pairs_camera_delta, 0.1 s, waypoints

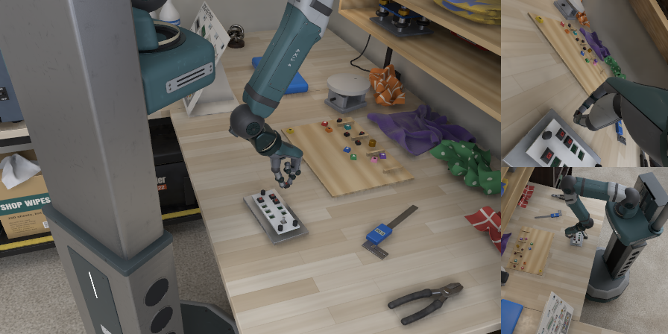R 92 37 1130, 4 85 52, 87 -28 40, 1, tips 16 36 125, 16 58 125, 7 45 62. Base. Camera 761, 2 -81 -59

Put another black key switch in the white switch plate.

position x=-42 y=+25 z=-28 rotation rx=-0.4 ry=+2.1 rz=+1.7 grip=-1 thumb thumb_x=+1 thumb_y=+10 thumb_z=-3 index index_x=+2 index_y=-9 index_z=-3 middle middle_x=+0 middle_y=+0 middle_z=+0 | base forward=+0 left=+0 turn_left=+0.0
